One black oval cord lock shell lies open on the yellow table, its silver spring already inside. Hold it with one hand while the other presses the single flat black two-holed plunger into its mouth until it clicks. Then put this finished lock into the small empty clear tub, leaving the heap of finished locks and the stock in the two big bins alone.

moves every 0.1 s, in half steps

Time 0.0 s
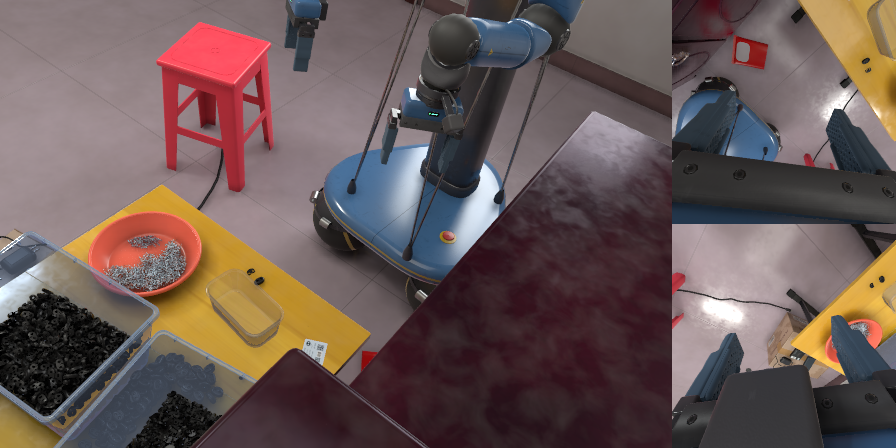C548 R495675523491599486522489403094e542642594 L549677450490599490400490502094e610641510

R500500500500500500460 L500500500500500500460
R500500500499518497460 L500500500501482503460
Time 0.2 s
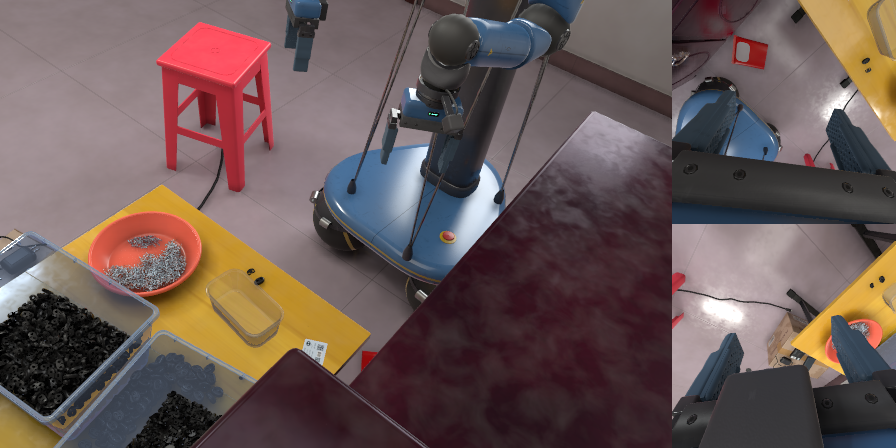C548 R495675523491599487522489403094e542642594 L549677450490599490400490502094e610641510

R500498500496546494460 L500500500505454504460
R500498500492570491500 L500500500508430507500
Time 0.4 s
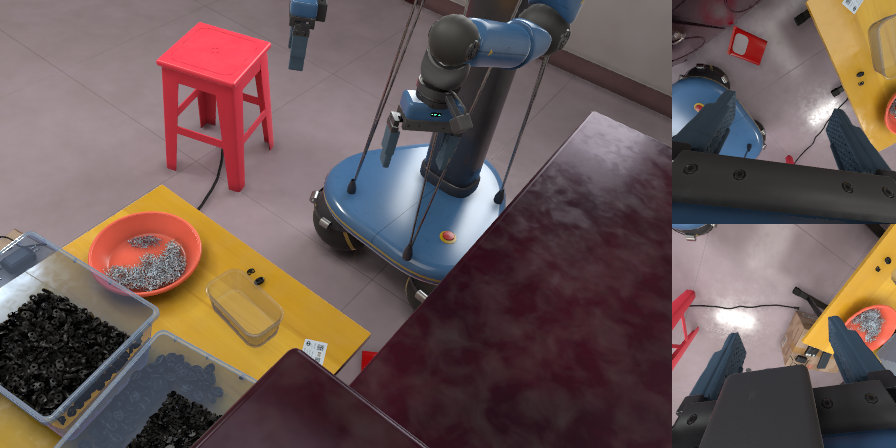C548 R495675523491599486498486401081e542642594 L549677450490599491403488478089e610641510

R500500500491588489460 L500498500508412509500
R500500500490598486460 L502498501509402510460
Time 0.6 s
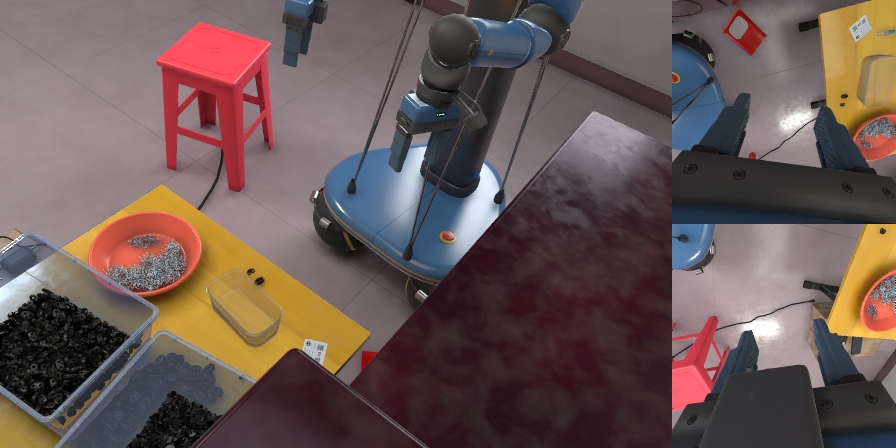C548 R495675523491599486463484409052e542642594 L549677450490599490417486445060e610641510

R500500500490602486465 L500500500511398510464
R500500500492602487500 L500500500512398508500
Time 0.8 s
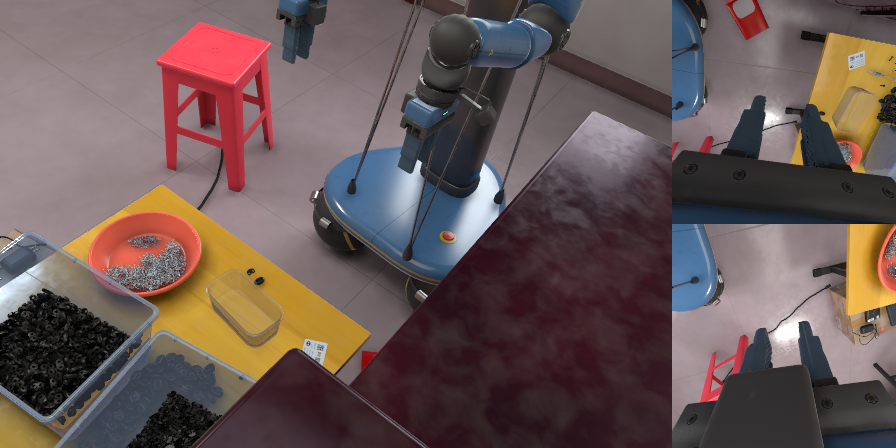C548 R495675523491599486430484431025e542642594 L549677450490599491445486417032e610641510

R502500501490602486500 L500500500510398508500
R500498500490602486500 L500500500509398510500
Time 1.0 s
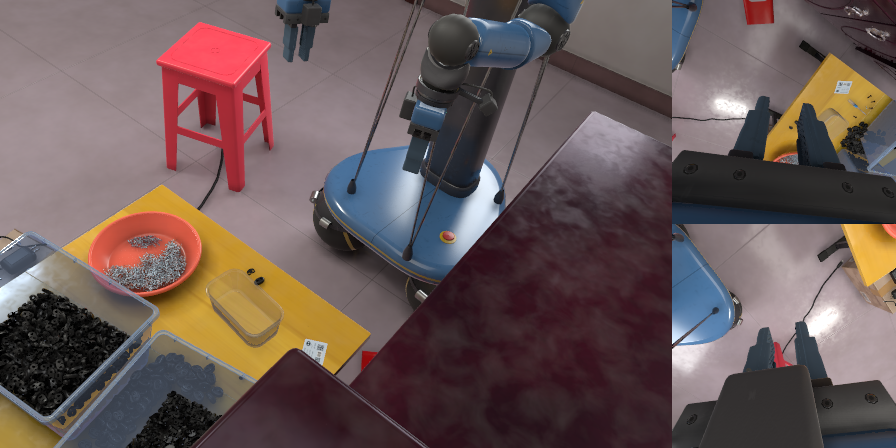C548 R495675523491599486408486463025e542642594 L549677450490599490481489402031e609641510

R500498500490602486500 L499500502509398510500
R500500500490602486500 L500498500509398510500
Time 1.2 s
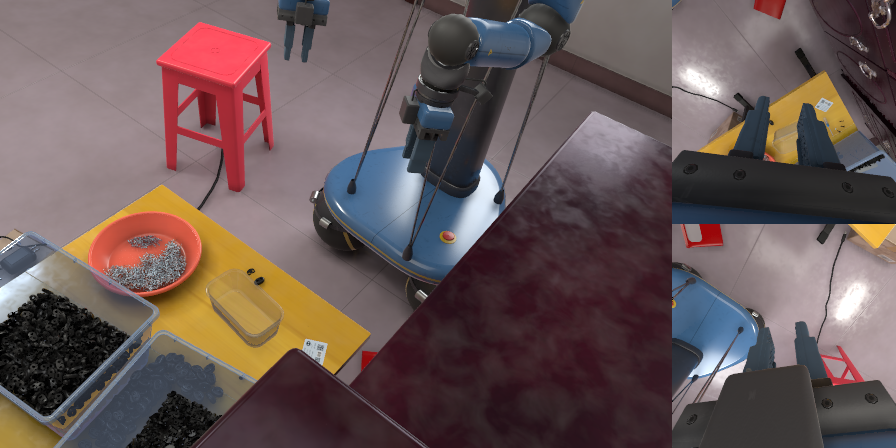C548 R495675523491599486400491501025e542642594 L549677450490599490520492402031e610641510

R502500501490602486500 L500498500511398510500
R500500500490602486500 L500500500511398510500
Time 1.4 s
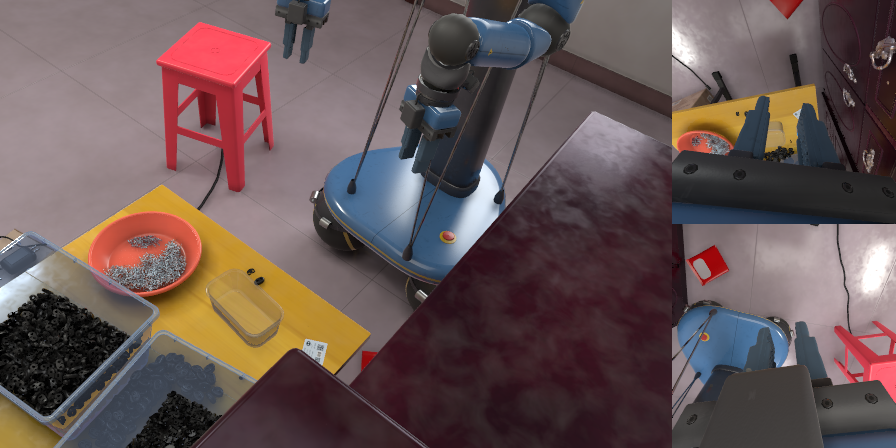C548 R495675523491599486408497539025e542642594 L549677450490599491556498417031e609641510

R500500500490602486500 L500500500509398510500
R500500500490602486500 L500500500509398510500
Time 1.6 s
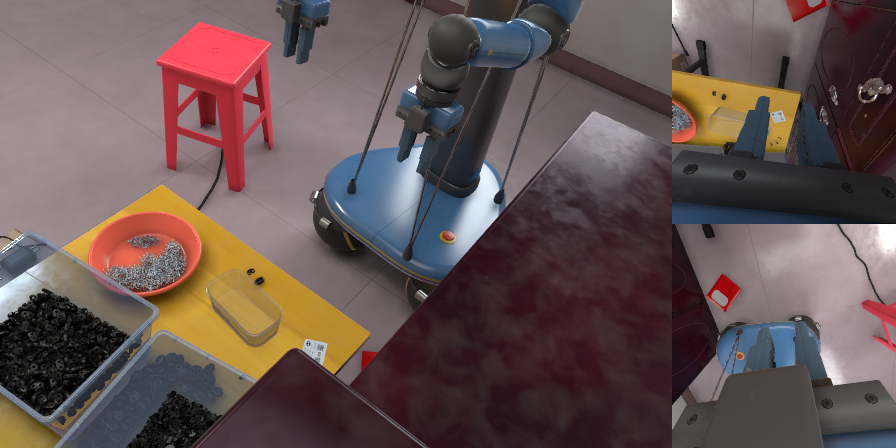C548 R495675523491599486430503572025e542642594 L549677450490599490583503445031e609641510

R500498500490602486500 L502500501511398510500
R500498500490602486500 L502500501509408510500
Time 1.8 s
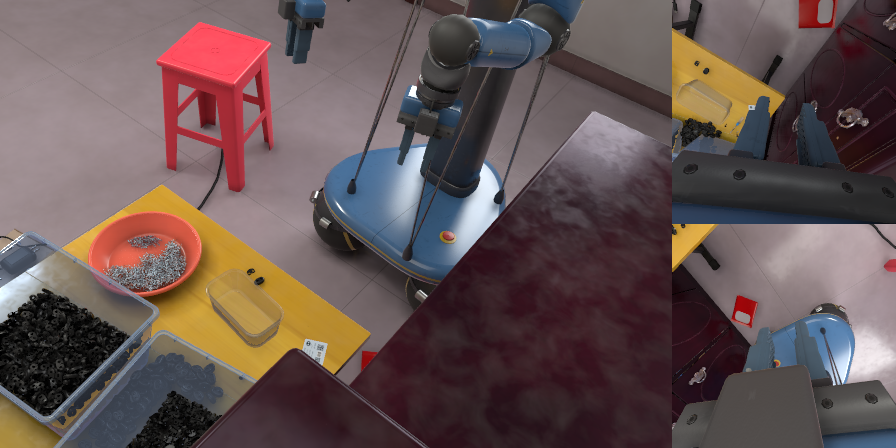C548 R495675523491599486463509592025e542642594 L549677450490599491598508480031e610641510

R500500500490602486500 L500498500508422507500
R500500500492592487500 L496498501507448504500
